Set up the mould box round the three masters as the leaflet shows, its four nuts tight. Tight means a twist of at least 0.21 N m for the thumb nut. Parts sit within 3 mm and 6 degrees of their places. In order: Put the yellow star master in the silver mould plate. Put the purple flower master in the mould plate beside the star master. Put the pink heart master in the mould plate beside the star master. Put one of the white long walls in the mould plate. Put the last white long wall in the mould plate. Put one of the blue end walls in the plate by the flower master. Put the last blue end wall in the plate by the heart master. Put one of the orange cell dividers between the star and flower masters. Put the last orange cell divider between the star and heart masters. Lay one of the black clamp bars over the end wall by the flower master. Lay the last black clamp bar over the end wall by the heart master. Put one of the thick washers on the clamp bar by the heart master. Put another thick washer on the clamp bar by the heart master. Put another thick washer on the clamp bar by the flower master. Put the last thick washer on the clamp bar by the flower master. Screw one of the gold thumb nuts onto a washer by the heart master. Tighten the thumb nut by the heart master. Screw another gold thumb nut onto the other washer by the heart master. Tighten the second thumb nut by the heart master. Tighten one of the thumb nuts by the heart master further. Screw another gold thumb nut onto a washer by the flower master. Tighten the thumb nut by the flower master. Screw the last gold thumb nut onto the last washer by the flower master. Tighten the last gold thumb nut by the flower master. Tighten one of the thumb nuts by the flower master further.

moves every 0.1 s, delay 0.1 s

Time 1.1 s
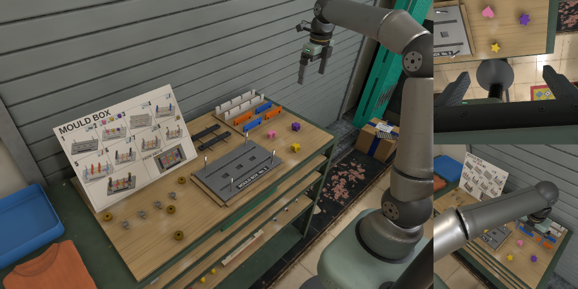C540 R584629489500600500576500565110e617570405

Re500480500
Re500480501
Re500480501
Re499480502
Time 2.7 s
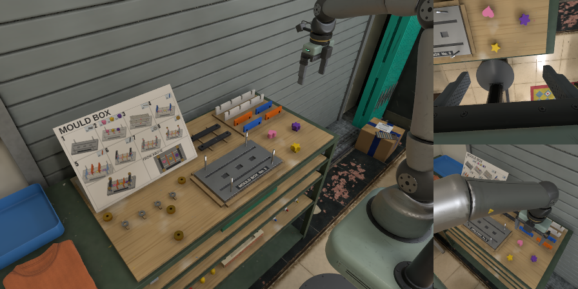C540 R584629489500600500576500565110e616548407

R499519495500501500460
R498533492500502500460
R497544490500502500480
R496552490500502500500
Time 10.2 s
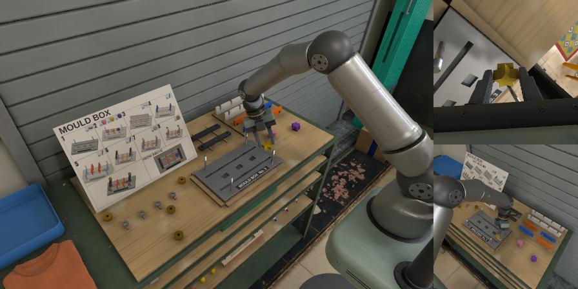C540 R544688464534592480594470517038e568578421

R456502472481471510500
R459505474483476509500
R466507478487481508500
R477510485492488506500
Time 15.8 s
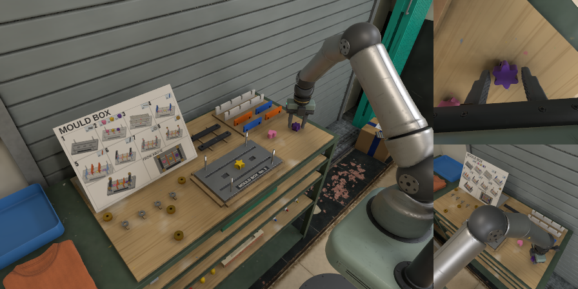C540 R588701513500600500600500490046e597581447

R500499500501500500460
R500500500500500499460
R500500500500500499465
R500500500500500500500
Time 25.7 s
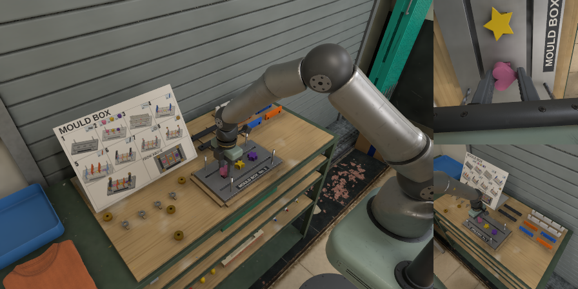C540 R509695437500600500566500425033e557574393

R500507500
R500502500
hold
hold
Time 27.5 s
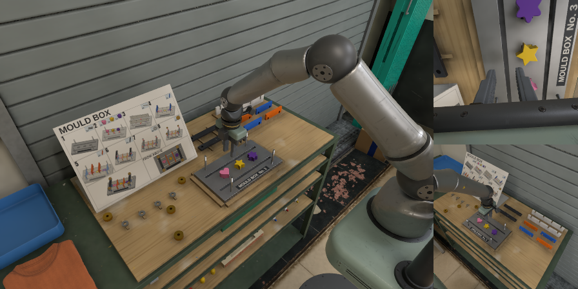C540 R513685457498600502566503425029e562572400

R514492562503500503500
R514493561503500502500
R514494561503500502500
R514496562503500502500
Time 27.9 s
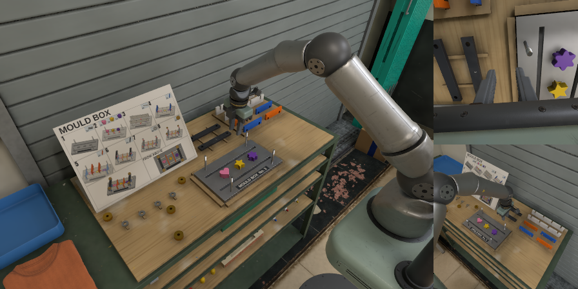C540 R520681487494600506566509425029e565577418

R514497562503500503500
R513498562503500503500
R513499562503500502500
R513501561503500502500
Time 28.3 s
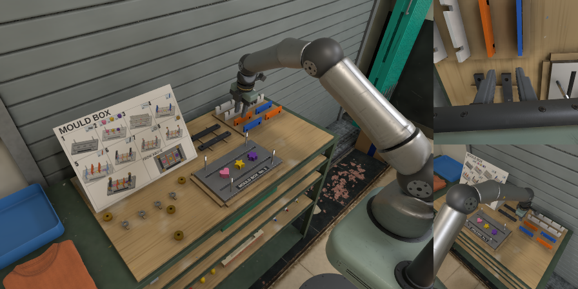C540 R526680515491599510565514426029e569588434

R514503561503500503500
R514506560503500503500
R511510553503500502500
R508513543
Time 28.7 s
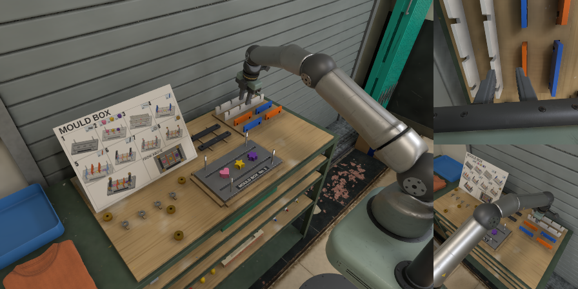C540 R532682538488598514565518426029e574602448

R505513527502500501500
R503513514
R499505505501500501500
R499503502
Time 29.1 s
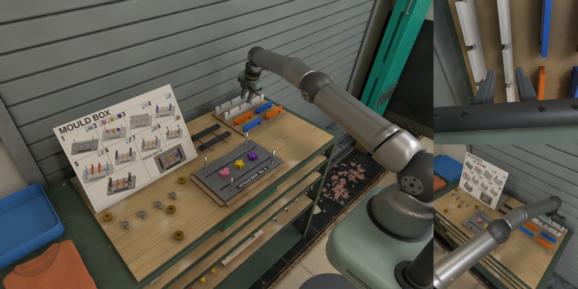C540 R534688548487598515565520426029e580622458

hold
hold
R500508500
R500517501
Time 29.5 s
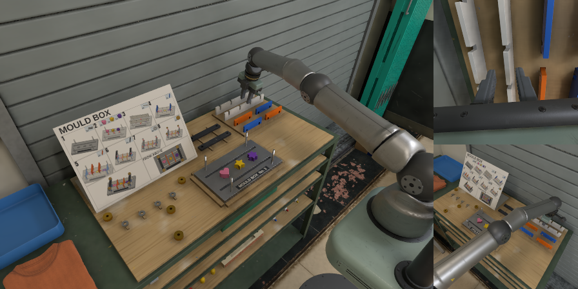C540 R534688549486598516564521426029e580622458

R500520501
R500515500
R500508499
R500503500
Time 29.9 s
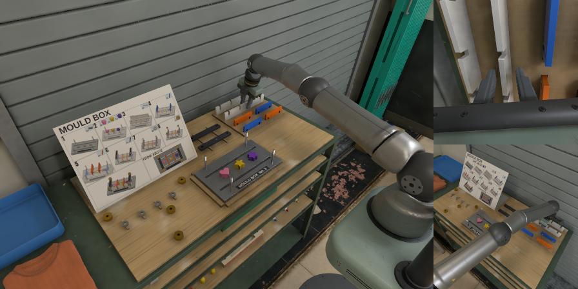C540 R534696549486598515564521426029e580626458

hold
R500500500500500500471
hold
hold
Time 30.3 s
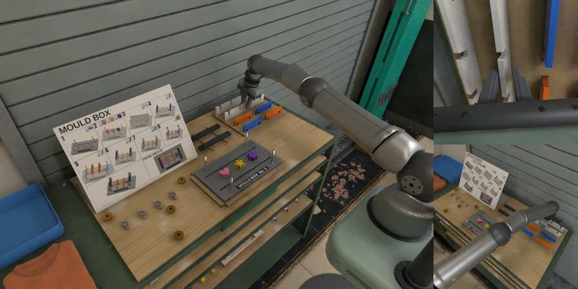C540 R534696548487598515565520426008e580626458

hold
hold
hold
R498490503
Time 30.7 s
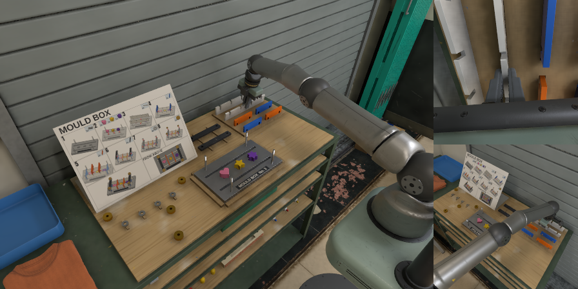C540 R534696548487598514565519426007e580627458

R499480501
R504471493
R512469481500500500500
R517467468499500498500
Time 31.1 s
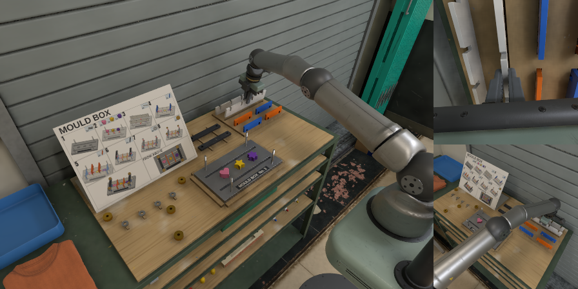C540 R536687546486598515564521426007e579617456

R521470457498500497500
R520473447497500497500
R518477443496500498500
R512481441496501497500e501454457
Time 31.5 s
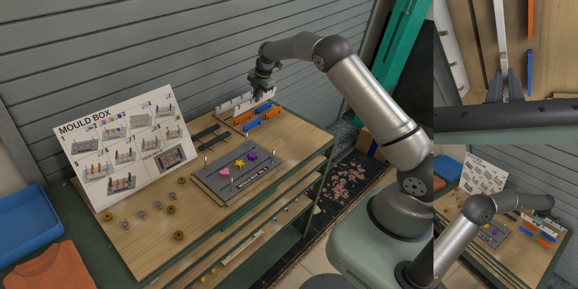C540 R544675526489599513565517426007e579587442

R506483439497501497500
R497487438497500497500
R492490439496500497500
R484494440496500497500
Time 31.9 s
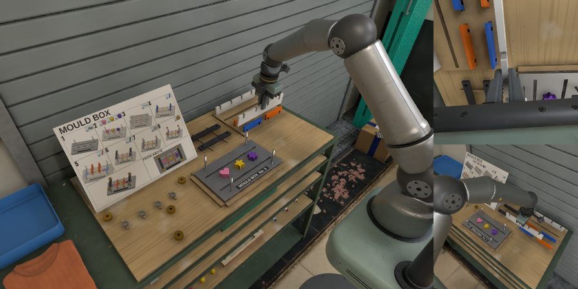C540 R545668499492599509565512425007e580568423

R478498441497500497500
R471503445497500497500
R465508449497500497500
R462516454497500498500
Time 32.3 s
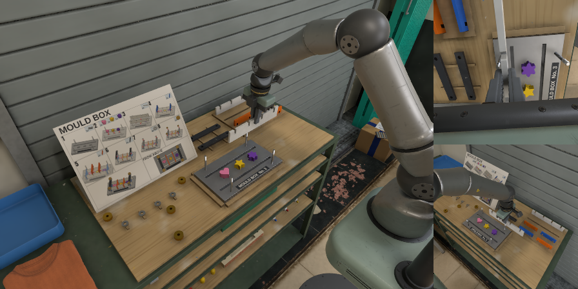C540 R534668474496600505566506425007e578561408

R460524459497500498500
R465529470497500498500
R473533480
R484530489499500500500
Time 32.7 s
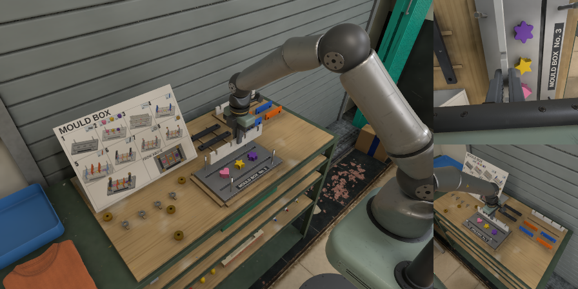C540 R518679458500600501566500425007e568567402

R492522495
R498512498
R500504500
hold
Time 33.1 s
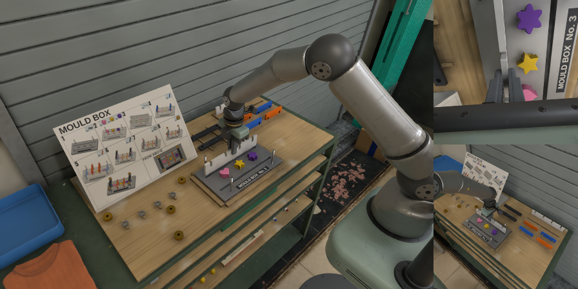C540 R515688456500600500566500425007e562572403

hold
R501500500
R500503500500500501500
R500506501500500503500
R500506501
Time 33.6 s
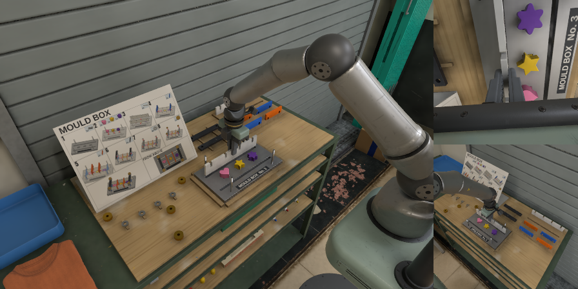C540 R515689456499600500566501425007e562573404

R500504500
R500504500
R502504501
R501504501
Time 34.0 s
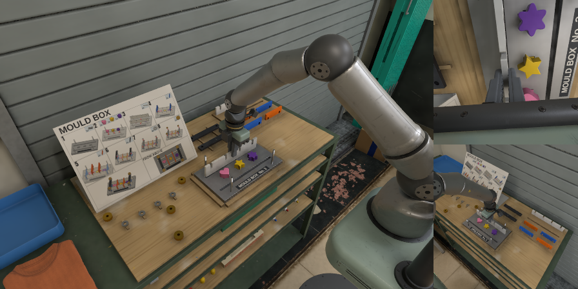C540 R515691456497600500566502425007e562573405

R501504501
R500505500501500498500
R500505500502500498500
R500503500
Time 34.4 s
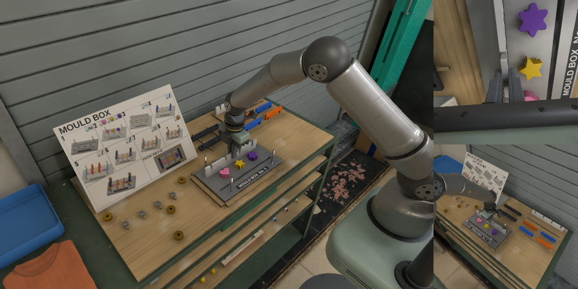C540 R515693456499600501566502425007e561575404

hold
R500500500501500499500
hold
hold
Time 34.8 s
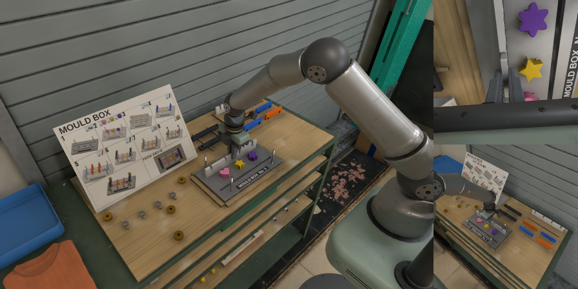C540 R515693456499600502566502425007e560575404

R500501501500500499511
hold
hold
hold
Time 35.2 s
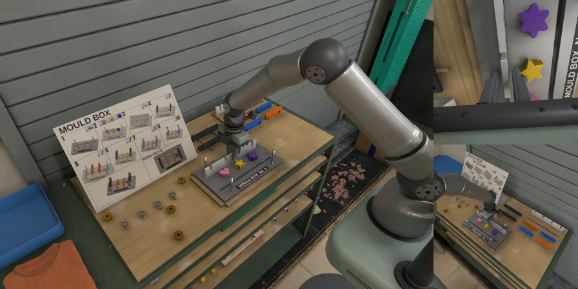C540 R515693456500600502566501425018e560575404

hold
hold
hold
hold
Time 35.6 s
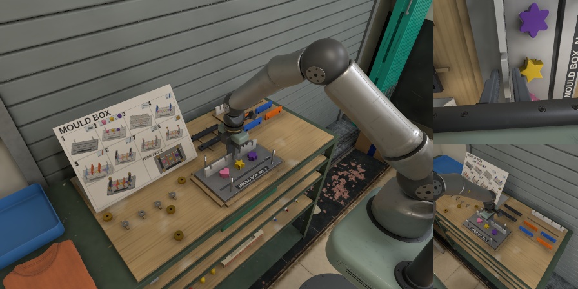C540 R515693456500600502566501425018e560575404

hold
hold
hold
hold
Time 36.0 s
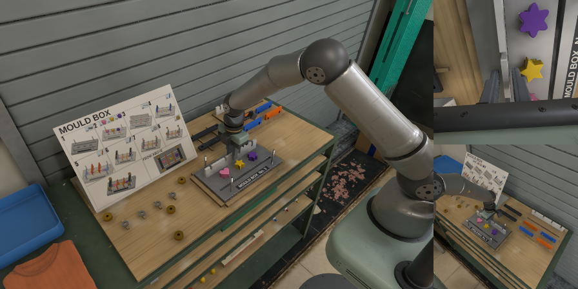C540 R515693456500600502566501425018e560575404

hold
hold
R500491500
R500483501
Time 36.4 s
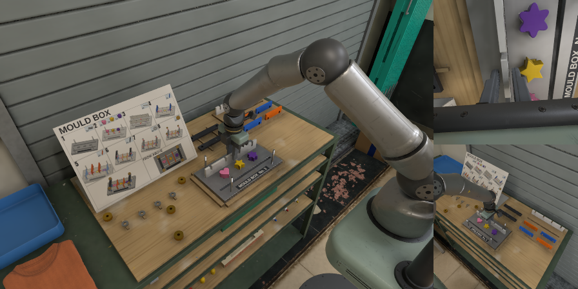C540 R515693456500600502566501425018e560575404

R501483507501500501500
R501488517501500501516
R503491532502500502500
R504494545504500503500
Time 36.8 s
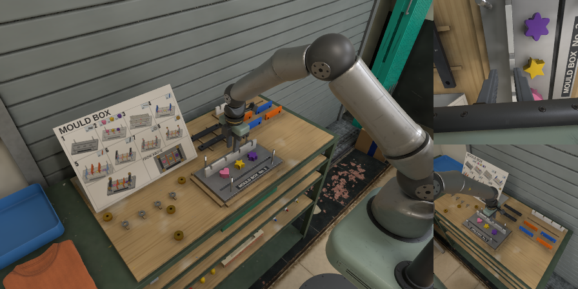C540 R515686462498600503566503425034e563573404

R504495553505500505500
R504496557505500505500
R505497558506500505500
R505498558507500506500
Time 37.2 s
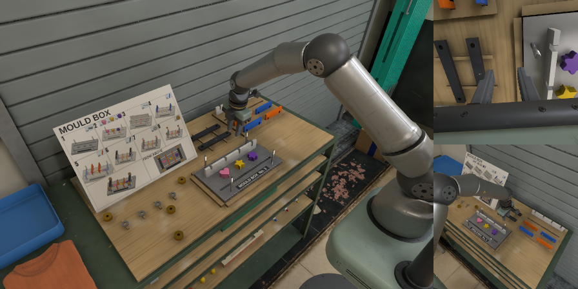C540 R517684486492599510565513425034e564576415

R505498558507500506500
R505499559507500506500
R504500559507500506500
R505500558507500507500
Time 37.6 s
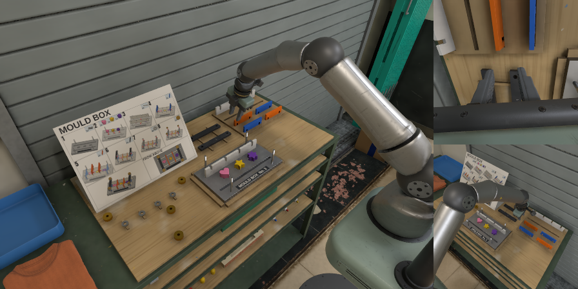C540 R520683515482596522563528428034e569586432

R505500558506500506500
R504501558506500506500
R504502557506500506500
R505502555506500505500
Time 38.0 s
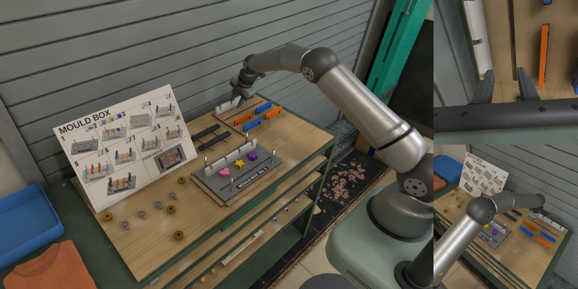C540 R522684538475592529561538430034e573595443

R503504549505500504500
R502505540504500503500
R502505527503500502500
R501505516
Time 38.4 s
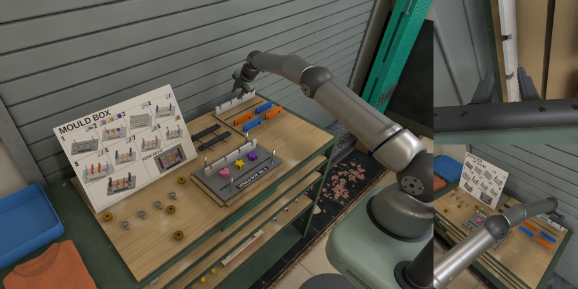C540 R524686558470589535558546433034e579619457

R499503508501500501500
R500502503
R500500500
hold
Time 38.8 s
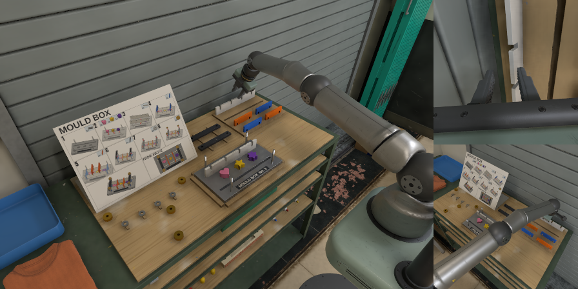C540 R524687560470588536558547433034e580624458

R499502500
R500510500
R501519500
R501521499
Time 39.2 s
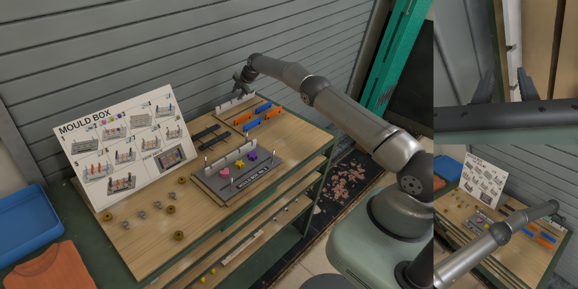C540 R524690560469588536558547434034e580625458

R500518499
R499511500
hold
R501500500
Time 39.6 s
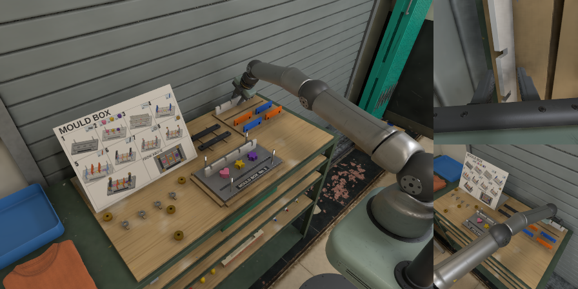C540 R523696560469588536558547434034e580629459

R501500500500500500466
R500500500
hold
hold
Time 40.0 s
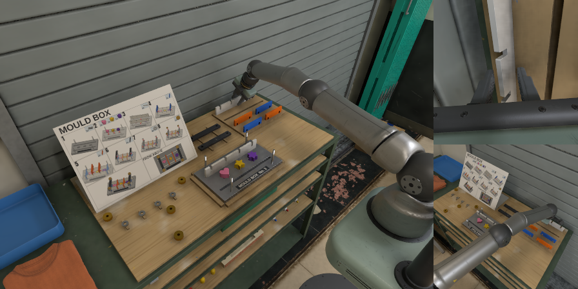C540 R524696560469588536558547434034e580628459

hold
hold
hold
hold
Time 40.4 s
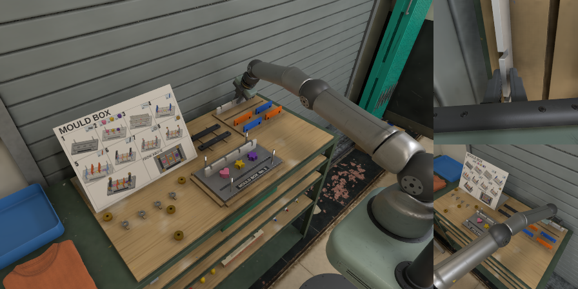C540 R524696560470589535558546433011e580628459

hold
hold
R497491503
R497481501
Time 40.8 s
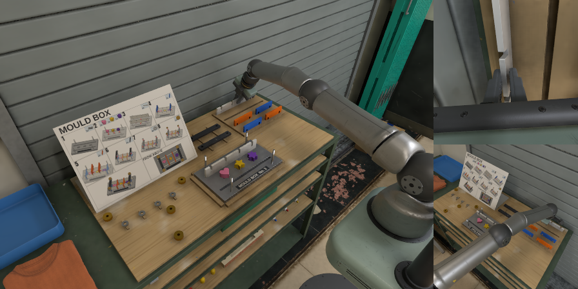C540 R525696559471589534559545433010e580628459

R496468493501500501500
R498463479499500500500
R501464462497500498500
R502468449496500496500
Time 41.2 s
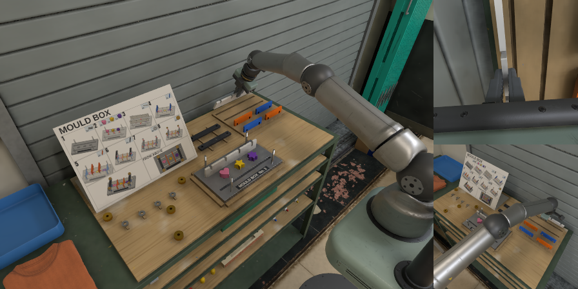C540 R524682553471590534559545432007e578613455

R502475442495500495500
R503479440494500495500
R503483439494500495500
R503486437494500495500
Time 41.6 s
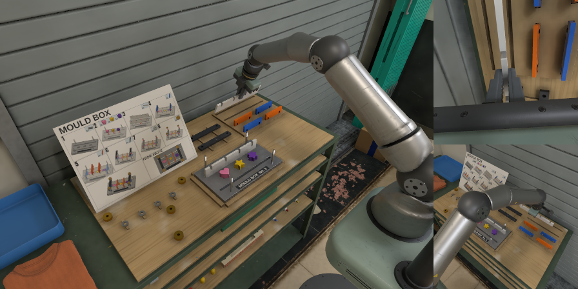C540 R525671524477594526562535429007e575581434

R503489437494500494500
R502491438494500494500
R502493437494500494500
R503495436493500495500
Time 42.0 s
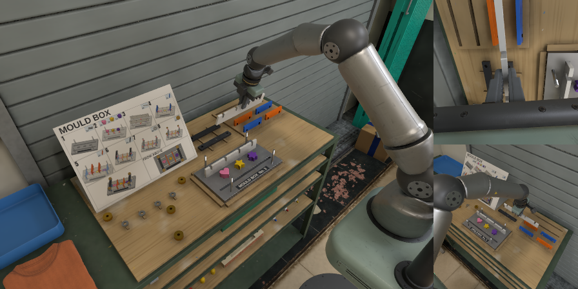C540 R526667496485597518564524427007e576567417

R503499437493500495500
R502502438494500494500
R501506437494500494500
R502511438494500495500
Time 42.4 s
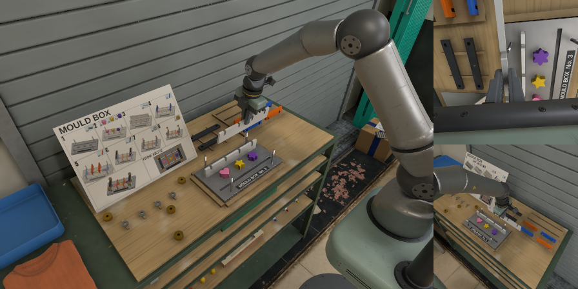C540 R527668468492599509565512425007e578560403

R502518441495500496500
R502525445495500496500
R502532458496500496500
R501534473497500497500
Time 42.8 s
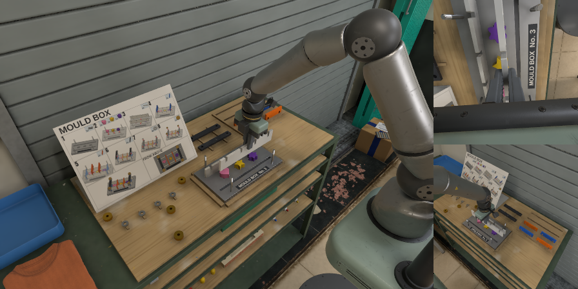C540 R528679445498600502566503425007e575559396

R500528486498500498500e484511500
R500518494e488509501
R500509499e494504502
Re498502501
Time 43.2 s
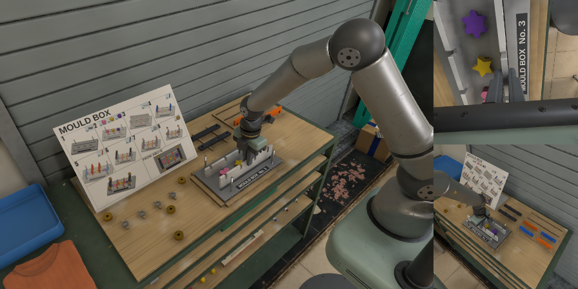C540 R528687441500600500566500425007e571562396

hold
hold
R500499500
hold
R500501500499500501500
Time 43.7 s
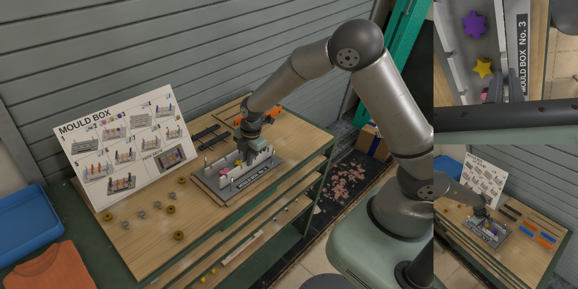C540 R528688441500600500566500425007e570563396

R500503500498500502500
R500504500498500502500
R500504500
R500504500
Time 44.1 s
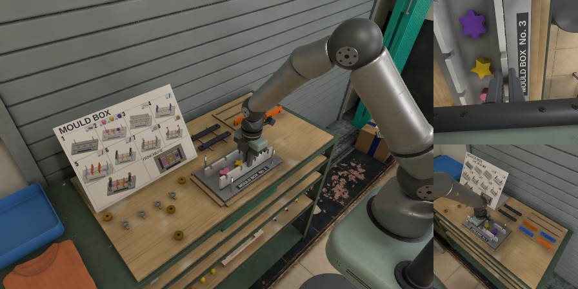C540 R528689441498600498566500425007e571563398

R501504501499500500500
R501504501
R501504500501500499500
R500504499
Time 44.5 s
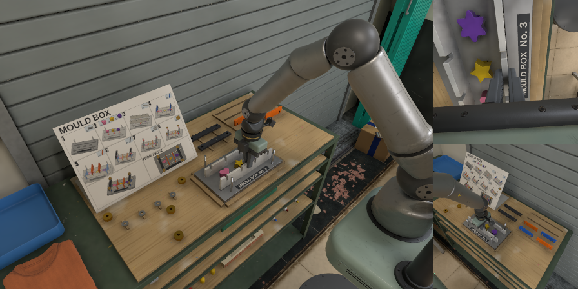C540 R528691441498600497566500425007e570564399

R499505499502500498500
R499504500
hold
hold
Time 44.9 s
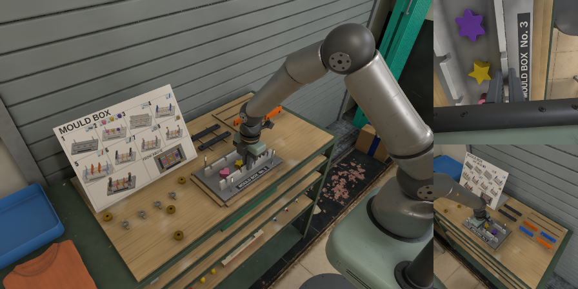C540 R528692441500600500566500425007e568565397

hold
hold
R500501500500500500511
hold
hold
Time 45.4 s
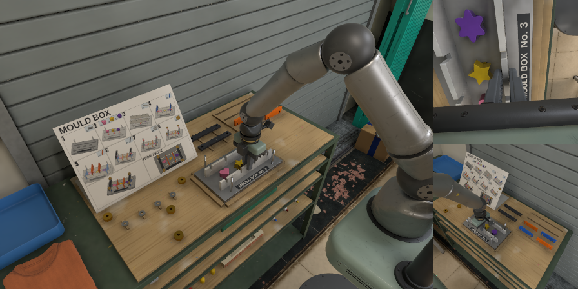C540 R528693441500600500566500425018e568565398

hold
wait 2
R500491500
R500481501
R501475508
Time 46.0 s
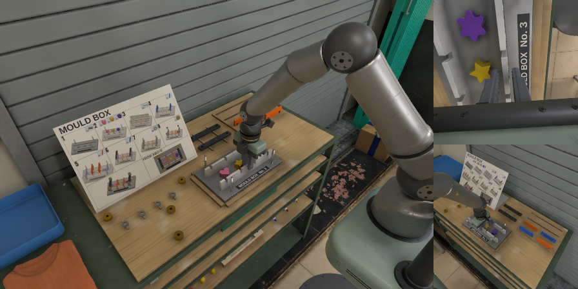C540 R528690441500600500566500425018e568565397

R503474518500500500503
R506478534
R507484547
R508491555
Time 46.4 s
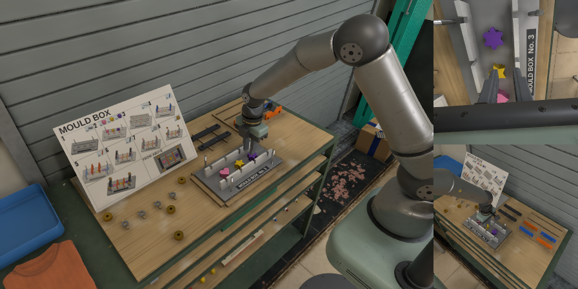C540 R530680452500600500566500425021e573561398

R509495557
R509499557
R509502557
R509505557
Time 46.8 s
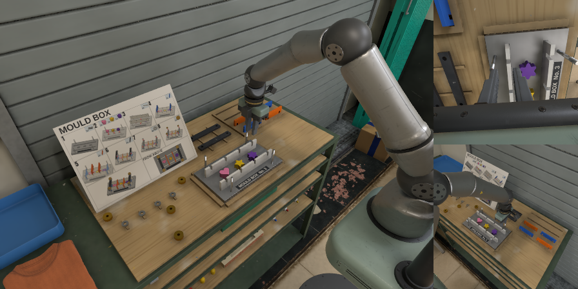C540 R534678481500600500566500425021e572569415

R509508557
R509512555
R508515551
R507518543
